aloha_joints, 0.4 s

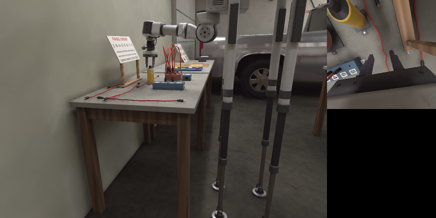R joints 6 97 100 73 -96 -92 -161, 711 -374 917, 3 18 -98, 99 -12 1, 44. Torso joints 663. Base. Camera 151 1243 1102, 26 -92 -31, -96 -26 -3
[0.105, 1.689, 1.751, 1.266, -1.672, -1.602, -2.803, 0.40, 0.663, 0.000, 0.000, 0.000]

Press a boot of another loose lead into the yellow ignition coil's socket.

[0.076, 1.644, 1.689, 1.291, -1.666, -1.497, -2.818, 0.40, 0.663, 0.000, 0.000, 0.000]
